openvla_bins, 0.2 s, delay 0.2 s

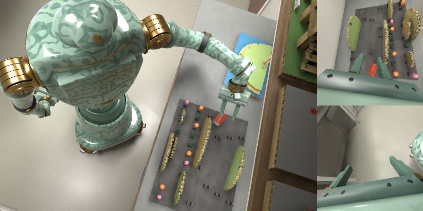R -663 -101 1517, -17 -61 77, 81 36 47, 110. L 283 41 1027, -12 84 52, -88 -34 34, 38. Base. Camera 1945, 11 -34 -93

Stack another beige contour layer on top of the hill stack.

128 128 128 128 128 128 255 106 146 121 141 109 126 89 128 128 128
